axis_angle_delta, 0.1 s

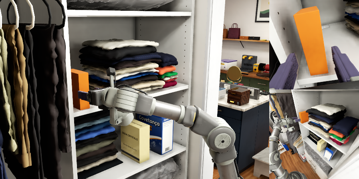R 465 356 1586, 100 0 -9, 0 -100 0, 63. Camera -425 895 1859, 73 -63 -25, -65 -76 -1

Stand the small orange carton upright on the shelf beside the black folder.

position: 0.0 0.0 1.3
